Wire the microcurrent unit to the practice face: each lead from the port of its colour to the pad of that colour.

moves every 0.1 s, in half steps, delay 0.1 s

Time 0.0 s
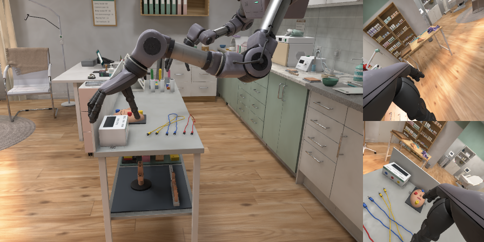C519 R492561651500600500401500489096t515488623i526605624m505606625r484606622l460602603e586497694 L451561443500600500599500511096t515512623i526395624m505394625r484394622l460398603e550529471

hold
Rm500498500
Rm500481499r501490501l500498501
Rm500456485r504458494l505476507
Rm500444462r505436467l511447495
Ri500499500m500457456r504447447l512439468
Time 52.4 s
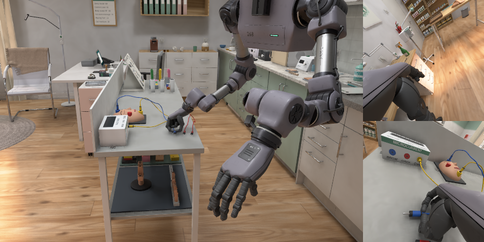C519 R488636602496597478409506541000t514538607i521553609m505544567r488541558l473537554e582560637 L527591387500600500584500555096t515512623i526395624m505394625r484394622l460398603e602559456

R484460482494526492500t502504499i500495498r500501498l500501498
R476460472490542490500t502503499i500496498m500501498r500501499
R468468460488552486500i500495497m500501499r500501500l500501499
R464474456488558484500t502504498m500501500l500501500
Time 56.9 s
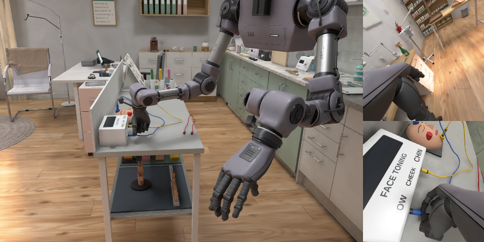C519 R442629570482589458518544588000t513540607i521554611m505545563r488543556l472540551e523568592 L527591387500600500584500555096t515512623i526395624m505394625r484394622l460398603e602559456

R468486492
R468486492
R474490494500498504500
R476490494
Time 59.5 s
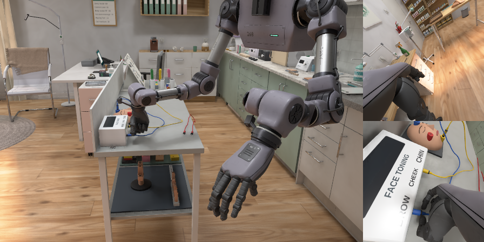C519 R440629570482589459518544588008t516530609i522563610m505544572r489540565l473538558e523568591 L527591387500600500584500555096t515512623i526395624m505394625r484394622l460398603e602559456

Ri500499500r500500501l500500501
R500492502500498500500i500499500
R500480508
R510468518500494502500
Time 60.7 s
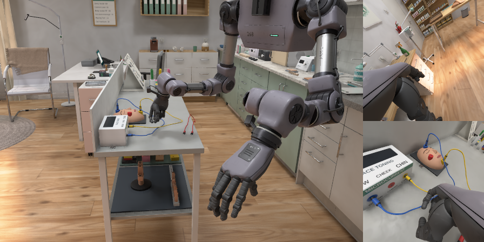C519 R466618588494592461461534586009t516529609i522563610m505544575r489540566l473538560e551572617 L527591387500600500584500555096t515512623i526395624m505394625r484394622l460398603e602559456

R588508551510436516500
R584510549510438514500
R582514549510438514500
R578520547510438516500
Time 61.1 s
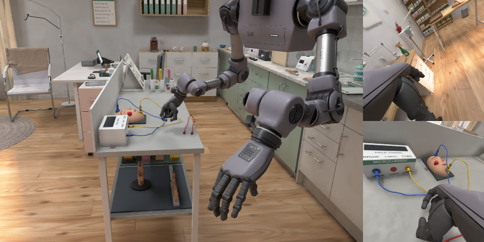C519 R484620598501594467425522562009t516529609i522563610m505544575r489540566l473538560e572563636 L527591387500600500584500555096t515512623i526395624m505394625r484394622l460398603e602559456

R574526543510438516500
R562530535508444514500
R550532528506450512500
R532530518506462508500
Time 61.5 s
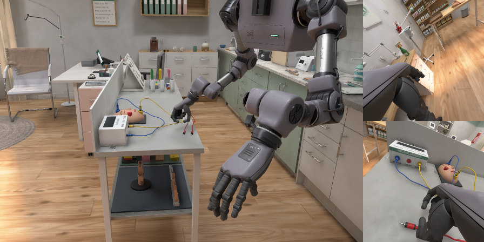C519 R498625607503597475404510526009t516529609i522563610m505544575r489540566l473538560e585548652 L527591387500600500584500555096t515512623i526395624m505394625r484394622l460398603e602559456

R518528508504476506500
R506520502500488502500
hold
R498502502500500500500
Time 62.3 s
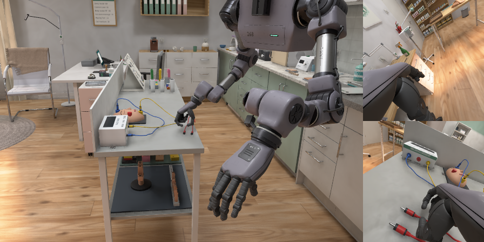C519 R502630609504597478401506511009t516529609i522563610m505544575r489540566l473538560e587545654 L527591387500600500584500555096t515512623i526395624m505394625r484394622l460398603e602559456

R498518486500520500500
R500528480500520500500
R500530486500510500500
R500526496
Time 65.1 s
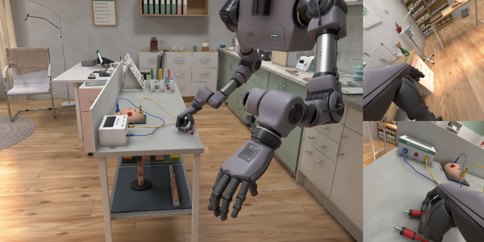C519 R501635606501597478403506522000t515536608i521553609m505544568r489540560l473538555e590551645 L527591387500600500584500555096t515512623i526395624m505394625r484394622l460398603e602559456

R464448516520500504500m500500497l500501498
R442442524536500508500
R424438531546500510500t501504498i499495497r500501499l500501499
R414440539550502512500t501505498i499494497m500501499l500501499
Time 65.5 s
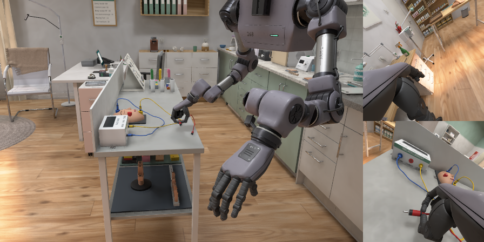C519 R493625611497600494402499522000t515537608i521553610m505544564r488541558l473539553e586550648 L527591387500600500584500555096t515512623i526395624m505394625r484394622l460398603e602559456

R406446543550502512500t501506497i499493496m500501499r500501499l500501499
R404452545550502512500t502508497i500492496r500501499l500501499
R402456543552500512500t502509496i499491495m500500499
R400460545554500512500
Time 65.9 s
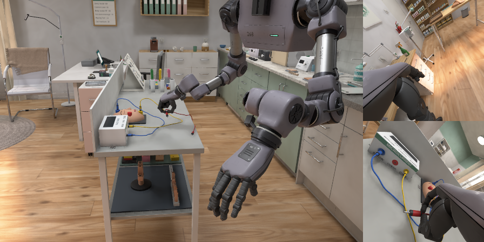C519 R474614621490595528403484520000t515537608i521552610m505545563r488542556l472540552e572556647 L527591387500600500584500555096t515512623i526395624m505394625r484394622l460398603e602559456

R398464545554500512500t502509496i499491494
R396466547554502512500
R396472545554502512500
R394476545556500514500
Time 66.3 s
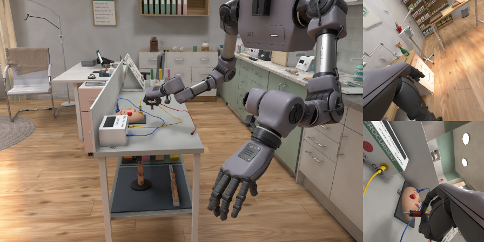C519 R454606631484578561405471512000t514538608i521551610m505545563r488543556l472540551e556562642 L527591387500600500584500555096t515512623i526395624m505394625r484394622l460398603e602559456

R392484545560500513500
R394492543562500513500
R410506533558500514500t502505498i499494497m500500501
R428516523550500512500t502504499i500495498m500500502r500499502l500499501
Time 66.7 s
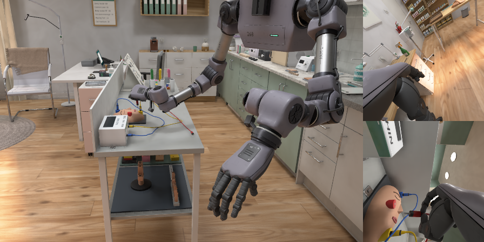C519 R432602642479545587408460498000t514538608i521551610m505545563r488543556l472540551e539566632 L527591387500600500584500555096t515512623i526395624m505394625r484394622l460398603e602559456

R456526510534500508500i500495497m500499504r500499503l500499502
R476528500522498504500
R492520496m500499503r500499502l500499502
hold
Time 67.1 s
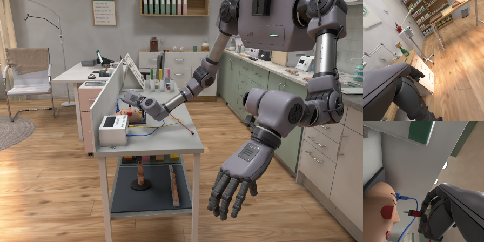C519 R424605644477523595410457489000t514537608i521551610m505544567r488542559l472539553e526566622 L527591387500600500584500555096t515512623i526395624m505394625r484394622l460398603e602559456

hold
Rr500500501l500500501
hold
R498504506
R494510514
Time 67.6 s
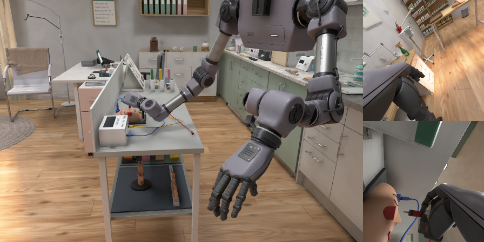C519 R424606644477523595410457489000t514537608i521551610m505544568r488541560l473539555e526566621 L527591387500600500584500555096t515512623i526395624m505394625r484394622l460398603e602559456

R494512516
R494512512
R498512506
R500510502
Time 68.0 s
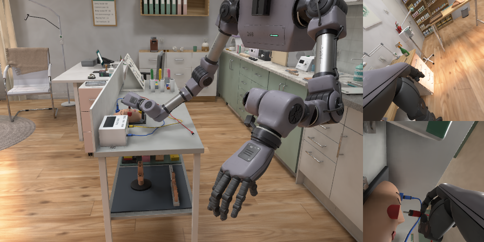C519 R423608646477523595410457489000t514537608i521551610m505544568r488541560l473539555e524566621 L527591387500600500584500555096t515512623i526395624m505394625r484394622l460398603e602559456

R500508498
R500508498
R500508500
R500506500
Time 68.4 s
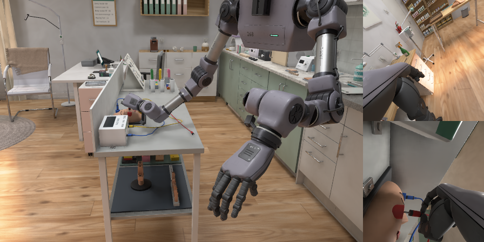C519 R423610646477523595410457489000t514537608i521551610m505544568r488541560l473539555e523565620 L527591387500600500584500555096t515512623i526395624m505394625r484394622l460398603e602559456

R500506500t502506498i500494497
Rt502506497i499493496m500500499r500500499l500500499
Rt502507497
Ri499492495m500501498r500501498l500500498
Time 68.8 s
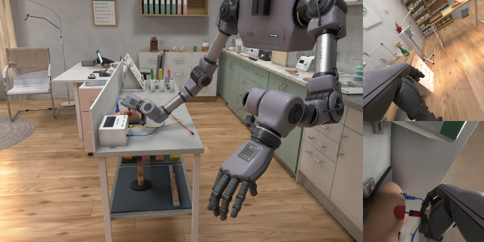C519 R422610647477523595410457489000t514538609i521552610m505544568r488541560l473539555e522565619 L527591387500600500584500555096t515512623i526395624m505394625r484394622l460398603e602559456

Rt503508496i500491494
R506506494504498492500t503509496i499490494
R508506490506496482500t503509495i499490493m500500501
R510508486508494476500t503510495i499489493r500500501l500500501
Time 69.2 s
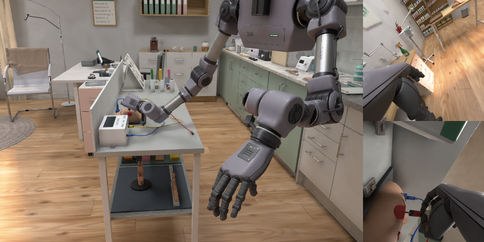C519 R423610646477522595409460487000t514538608i521552611m505545566r488542558l473539553e523565619 L526591387500600500584500555096t515512623i526395624m505394625r484394622l460398603e602559456

R508508484508494474500t503511495i499488492
R508512488504496480500t504511494i499487491
R508516494
R510522498t504512493i499485489m500500499r500500499l500500499
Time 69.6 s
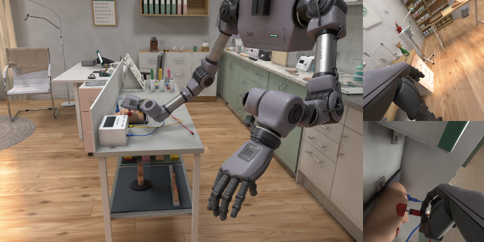C519 R423611644477522595405474483000t514539608i521553612m505544567r488542559l473539554e525566621 L526591387500600500584500555096t515512623i526395624m505394625r484394622l460398603e602559456

R510522498500500496500
R512524496t504514493i499484488l500501499
R516528496
R516528498498500496500t505514492i499483487m500500499r500500499
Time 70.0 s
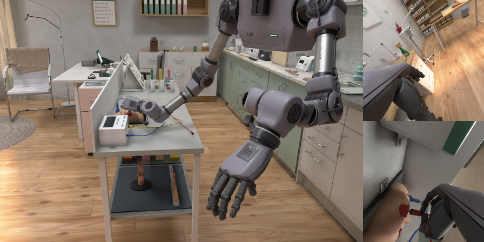C519 R423612644477522595405474483000t513539608i521553612m505544566r488542558l472539553e525566620 L526591387500600500584500555096t515512623i526395624m505394625r484394622l460398603e602559456

hold
R510520500t505515491i499481486m500500498l500500499
hold
R508512500500500498500t505516490i498480485r500501499
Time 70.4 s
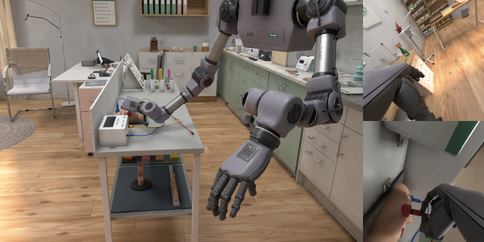C519 R423613644477522595405474483000t513540608i521553611m505544564r488542558l472540552e525566619 L526591387500600500584500555096t515512623i526395624m505394625r484394622l460398603e602559456

R504506500
R504504500502500500500
hold
R504504500
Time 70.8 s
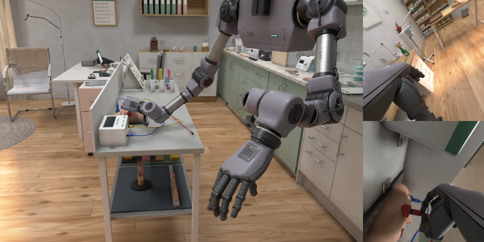C519 R423613644477521595405473483000t513540608i521553611m505544564r488543557l472540552e525566620 L527591387500600500584500555096t515512623i526395624m505394625r484394622l460398603e602559456

hold
Rt505517490m500501499r500500499l500501499
Rt504513493i499485488m500500501r500499501l500500501
Rt503502497i500497494m500499505r500498504l500499504
Rt502492500i501508498m500497508r500498506l501497506
Rt502490501i501510499m500499508r500499505l501498506
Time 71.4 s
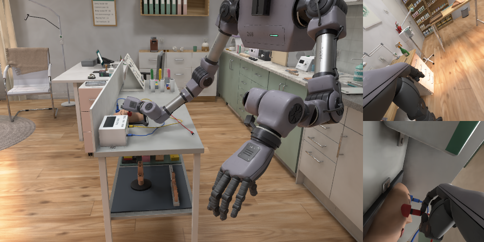C519 R423613644477521595405473483000t514539607i521554610m505544566r488541559l473539554e524566619 L527591387500600500584500555096t515512623i526395624m505394625r484394622l460398603e602559456

Rt502489502i501510500m500500506r500499506l500499504
Rt501494501i501505500l500500503
Rt500499500i500501500
Ri500499500
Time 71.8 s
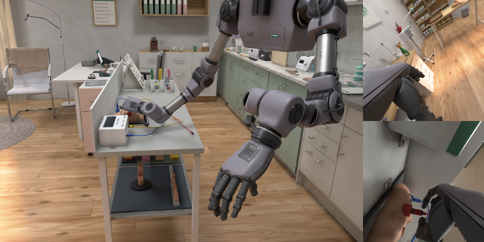C519 R424614644477521595405474483010t516529608i522564609m505543574r489540565l473537559e525566619 L527591387500600500584500555096t515512623i526395624m505394625r484394622l460398603e602559456

R502498490
R506494476
R522484472496500498500
R542472476492500498500
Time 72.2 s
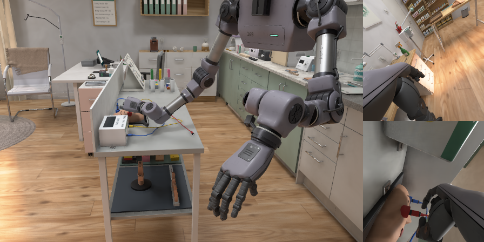C519 R424613641477522595405474483008t516530608i522563609m505543574r489540566l473537560e525567619 L527591387500600500584500555096t515512623i526395624m505394625r484394622l460398603e602559456

R570470477480500494500
R592474469462502492500
R606486461452502488500
R608494461448502488500
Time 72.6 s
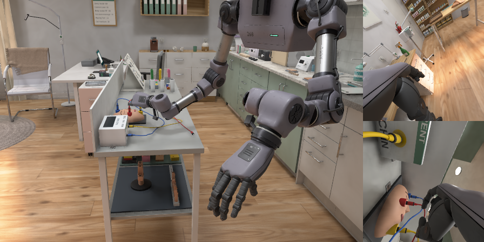C519 R440608635479541589404475488008t516530608i522563609m505543574r489540566l473537560e540568626 L527591387500600500584500555096t515512623i526395624m505394625r484394622l460398603e602559456

R606502463450502488500
R604506463450502488500
R606510463450502488500
R604514465448502488500
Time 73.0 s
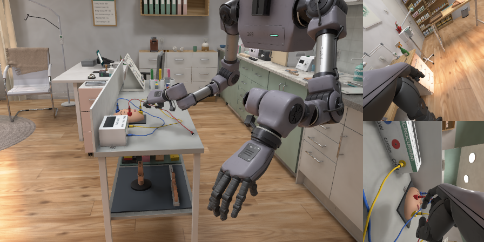C519 R461610626484571569402481496008t516530608i522563609m505543574r489540566l473537560e560566634 L527591387500600500584500555096t515512623i526395624m505394625r484394622l460398603e602559456

R604520465446502488500
R604524465446502488500
R602528467446502488500
R600532467446502486500
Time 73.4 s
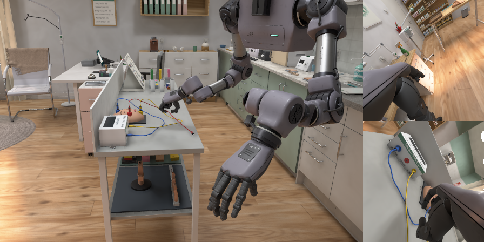C519 R483614617491592538401489503008t516530608i522563609m505543574r489540566l473537560e578559640 L527591387500600500584500555096t515512623i526395624m505394625r484394622l460398603e602559456

R596536469444502486500
R594544471442502486500
R580546477446502488500
R562546483452502488500
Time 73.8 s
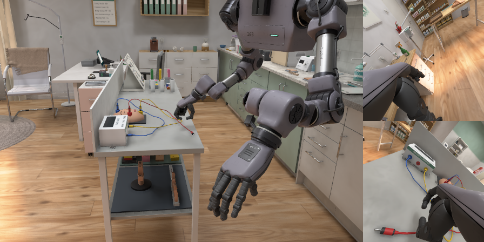C519 R503622610500600501400500507008t516530608i522563609m505543574r489540566l473537560e592548647 L527591387500600500584500555096t515512623i526395624m505394625r484394622l460398603e602559456

R536540490464502492500
R518534496478500494500
R508520500490500498500
R502508500
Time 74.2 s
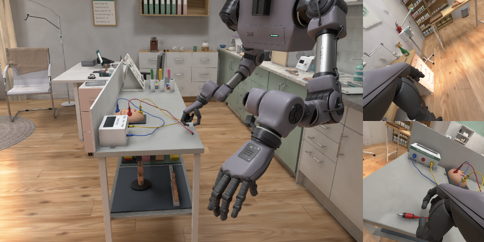C519 R510630607505598479400506507008t516530608i522563609m505543574r489540566l473537560e595543651 L527591387500600500584500555096t515512623i526395624m505394625r484394622l460398603e602559456

hold
hold
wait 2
R498512490
R498524484498498498500
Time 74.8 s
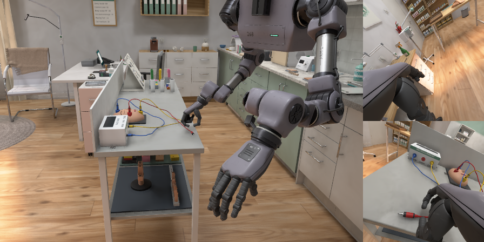C519 R510630607504598478400506507008t516530608i522563609m505543574r489540566l473537560e595543651 L527591387500600500584500555096t515512623i526395624m505394625r484394622l460398603e602559456

R500532484
R500530492
R500526498
R500518498
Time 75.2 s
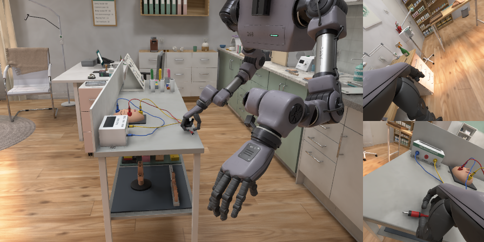C519 R510636604505597478400507506008t516530608i522563609m505543574r489540566l473537560e595547646 L527591387500600500584500555096t515512623i526395624m505394625r484394622l460398603e602559456

hold
hold
hold
R500500502t500502500i500498501
Rt500504500i500496501
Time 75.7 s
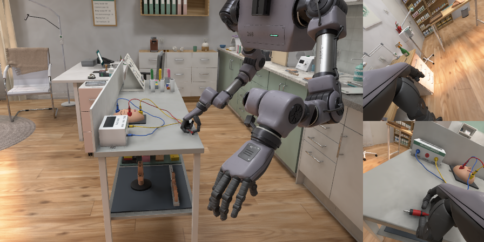C519 R510638604505597477400507506008t516530608i522563609m505543574r489540566l473537560e595548644 L527591387500600500584500555096t515512623i526395624m505394625r484394622l460398603e602559456

hold
R502500500t500504500i500495500
Ri500495500
Rt500502500i500495500
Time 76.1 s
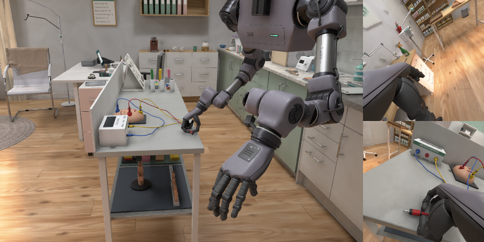C519 R510638604505597478400507506001t516534608i522558610m505543574r489540566l473537560e594548645 L527591387500600500584500555096t515512623i526395624m505394625r484394622l460398603e602559456

Rt500503500i500495500
Rt500501500i500501500
Rt500501499i500499499l500500499
R500496500t501504498i500496497m500500498r500500498l500500498
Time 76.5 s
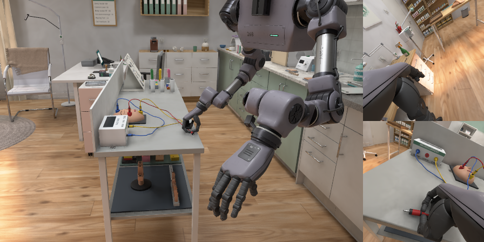C519 R510638604505597478400507506000t515536609i522555610m505543574r489540566l473537560e595548645 L527591387500600500584500555096t515512623i526395624m505394625r484394622l460398603e602559456

R500488500t501506497i499493496m500500497r500500497l500500497
R496476500500504500500t501503498i500496498m500500497
R492466498500508500500t501504498i500495498m500500497r500500497l500500497
R480460492500520500500m500500497r500500497
